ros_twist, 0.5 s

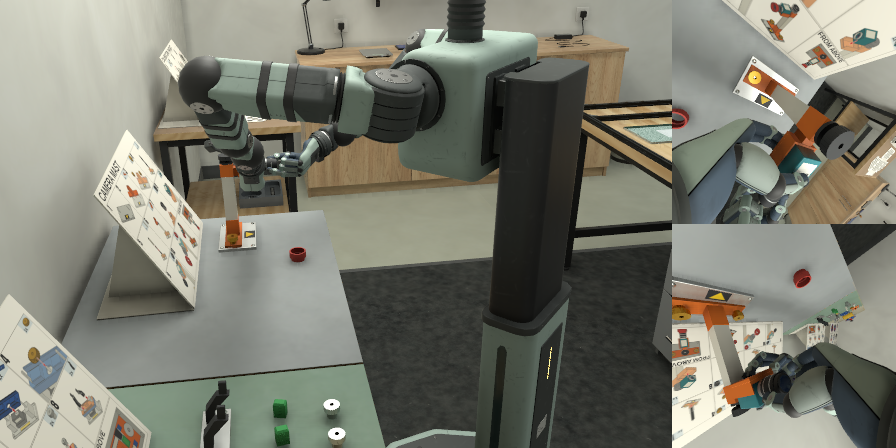R 533 22 186, 72 70 5, -62 66 -42, 13, tips 13 21 105, 13 56 105, 6 38 53, -8 35 48. L 568 59 182, 65 -76 0, -3 -2 100, 33, tips 13 -14 104, 20 -59 106, 5 -59 106, -8 -37 47. Base. Camera -513 1085 710, 57 -71 -42, -79 -62 -3

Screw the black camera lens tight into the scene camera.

right_twist: {linear: {x: -0.001, y: -0.001, z: 0.001}, angular: {x: 0.40, y: 0.39, z: 0.03}}
right_gripper: {position: 0.000}
right_thumb: {thumb_x: 0.000, thumb_y: 0.000, thumb_z: 0.000}
right_index: {index_x: 0.000, index_y: 0.000, index_z: 0.000}
right_middle: {middle_x: 0.000, middle_y: 0.000, middle_z: 0.000}
right_ring: {ring_x: 0.000, ring_y: 0.000, ring_z: 0.000}
left_twist: {linear: {x: 0.000, y: -0.001, z: 0.000}, angular: {x: 0.00, y: 0.00, z: 0.00}}
left_gripper: {position: 0.018}
left_thumb: {thumb_x: 0.000, thumb_y: 0.000, thumb_z: 0.000}
left_index: {index_x: 0.000, index_y: 0.000, index_z: 0.000}
left_middle: {middle_x: 0.000, middle_y: 0.000, middle_z: 0.000}
left_ring: {ring_x: 0.000, ring_y: 0.000, ring_z: 0.000}
cmd_vel: {linear: {x: 0.000, y: 0.000}, angular: {z: 0.000}}
